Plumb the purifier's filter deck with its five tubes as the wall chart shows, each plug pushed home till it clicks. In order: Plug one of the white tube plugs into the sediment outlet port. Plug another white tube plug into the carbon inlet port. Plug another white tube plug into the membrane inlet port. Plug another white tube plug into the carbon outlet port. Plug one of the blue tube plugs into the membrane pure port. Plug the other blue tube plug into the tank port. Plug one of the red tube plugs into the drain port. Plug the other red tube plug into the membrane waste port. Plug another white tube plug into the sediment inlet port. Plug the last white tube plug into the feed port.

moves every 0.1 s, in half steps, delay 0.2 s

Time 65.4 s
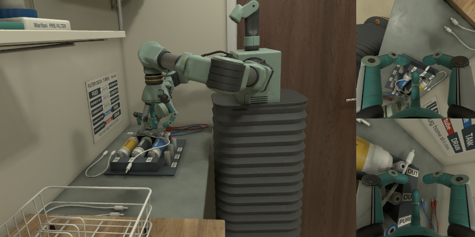C515 R447613621441558556537458583032t500475633i521512633m479512633e491554654 L481574495500600500439500421032t500524633i521488633m479488633e534526450

R498520526475468501500t500505498i494496497m506496497
R497522519481474502500t500500501i499500500m501500500
R496524512487482503500t500503499i495497498m505497498
R497520505t500499501i503502502m497502502
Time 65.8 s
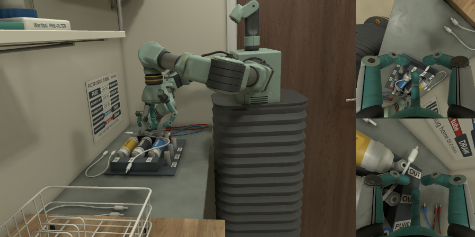C515 R447616624435563542526466590024t500479631i517510631m483510631e495559666 L481574495500600500439500421032t500524633i521488633m479488633e534526450

R499516502t500501501i501501502m499501502
Rt500501500i499499500m501499500
R501506503t500505497i493496496m507496496
Rt500509495i488493492m511492493
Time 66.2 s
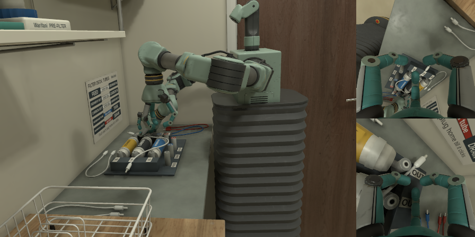C515 R446620625432565534520471594021t500481632i516509632m485510631e498563672 L481574495500600500439500421032t500524633i521488633m479488633e534527450

Rt500499502i502501502m496501503
Rt500496504
Rt500499504i502501505m498501505
Rt500504501
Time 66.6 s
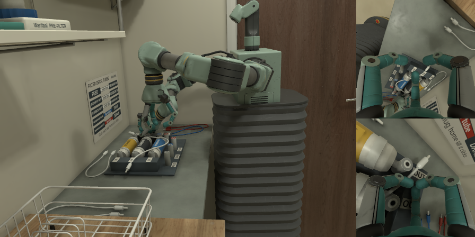C515 R446621625432565534519472594006t500487629i508505627m492505628e498563672 L481574495500600500439500421032t500524633i521488633m479488633e534526450

Rt500506500i496498501m501498502
Rt500502499i499500499m499498500
Rt500504498i495497497m504496497
Rt500507495i490494492m509493493
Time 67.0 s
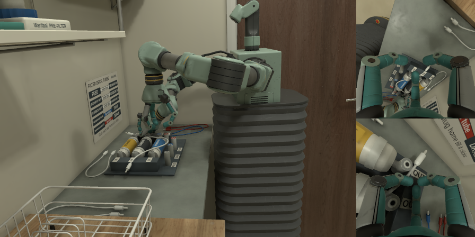C515 R446621625432565534519472594008t500488633i510506633m491507632e498563672 L481574495500600500439500421032t500524633i521488633m479488633e534526450

Rt500509494i488493491m511492491
Rt500508496i490495493
R504496502t500506497i491496494m508495494
Rt500498503i502502503m496502504
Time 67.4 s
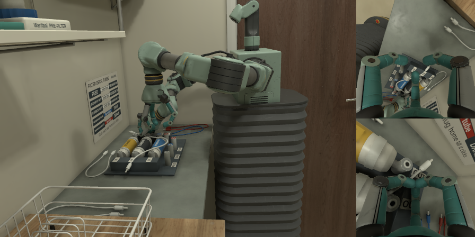C515 R446621625432565534520472594000t500492630i507503629m494503629e498563672 L481575495500600500439500421032t500524633i521488633m479488633e534526450

Rt500497503m497502503
Rt500497503
Rt500498502i501501501m498501502
R504496502m498501502
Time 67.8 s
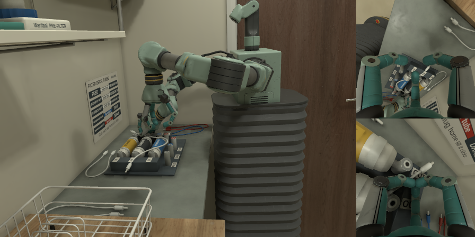C515 R446621625432565534520472594002t500490632i508504632m493504631e498563672 L481574495500600500439500421032t500524633i521488633m479488633e534526450

Rm497501502
R504492502
R504486502
R504478502t500500499
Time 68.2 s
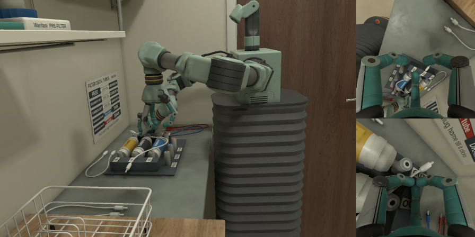C515 R446620625432565534520472594004t500489634i509505633m492505633e498563672 L481574495500600500439500421032t500524633i521488633m479488633e534526450

R504472502m500500499
R504468500t500501499m501500499
R504468500
R504476500
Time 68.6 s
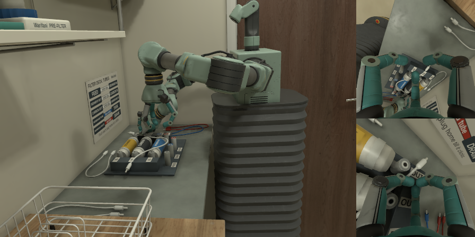C515 R446618625432565534520472594006t500489633i509505633m490506633e497561672 L481574495500600500439500421032t500524633i521488633m479488633e534526450

R504484502
hold
hold
hold
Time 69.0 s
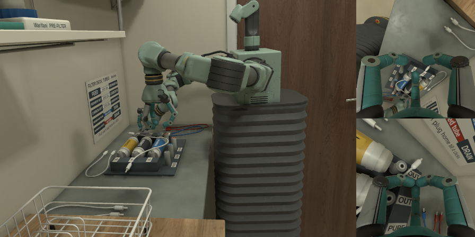C515 R446614625432565534520472594005t500489633i509505633m491506633e497559673 L481574495500600500439500421032t500524633i521488633m479488633e534526450

R501496503493508501500t500496500i504503500m497502500
R501494503485514503500t500488500i511507500m489506500
R498494504477524506500t500487500i512507500m489506500
R498494504470530510500
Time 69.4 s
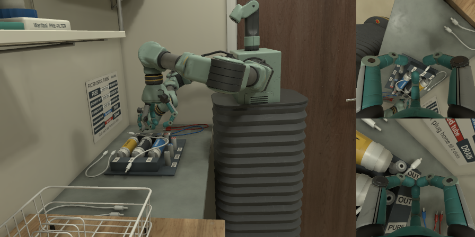C515 R446614625432565534521473594009t500487633i510506632m489506633e497559673 L481574495500600500439500421032t500524633i521488633m479488633e534526450

R495494504466534510500
R495492504465536511500m498501500
R495492506465536511500
R495492506465536511500
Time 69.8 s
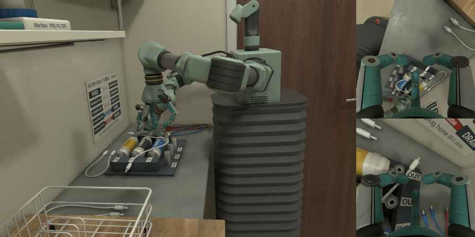C515 R446614625434567534537489592032t500476633i521512633m480512633e497559673 L481574495500600500439500421032t500524633i521488633m479488633e534526450

R495494506465538511500
R495494506465538511500
R495496506465538511500
R493494505465538511500
